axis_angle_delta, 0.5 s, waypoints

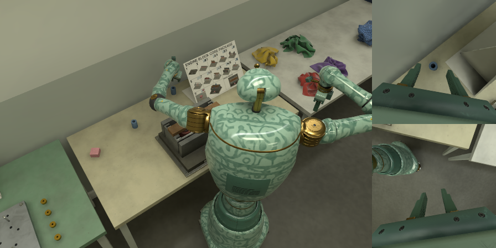R 346 -328 1107, 1 -1 -100, 93 -36 1, 36. L 631 495 960, 51 13 -85, -9 -98 -20, 64. Base. Camera -804 97 2221, 64 15 -76, 18 -98 -4

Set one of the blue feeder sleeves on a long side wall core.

right position: 0.0 0.0 0.0
left position: 2.5 1.3 -2.6; rotation: -0.49 -0.29 0.82 21.5
base: 0.0 0.0 0.0
